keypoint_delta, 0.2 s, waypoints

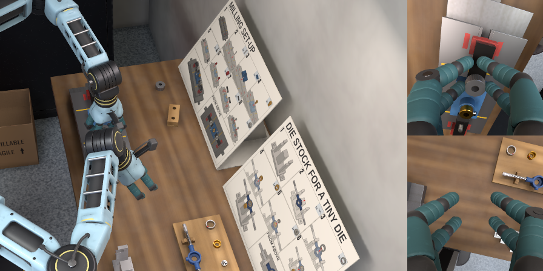R -35 1352 973, 37 90 21, 50 0 -87, 38, tips 19 -27 131, 19 27 131, -19 27 131, -19 -27 131. L -143 1442 1198, 0 100 0, -87 0 -50, 3, tips 19 10 131, 19 -10 131, -19 -20 131, -19 20 130. Base. Camera 2387, 7 76 64, 100 -8 0

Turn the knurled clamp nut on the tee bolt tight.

R501500500497500503500501495t500500499i500500500m500501500r500500500 L482500501502499520494499478t500500500i500501500m500517494r500483494 B500500500
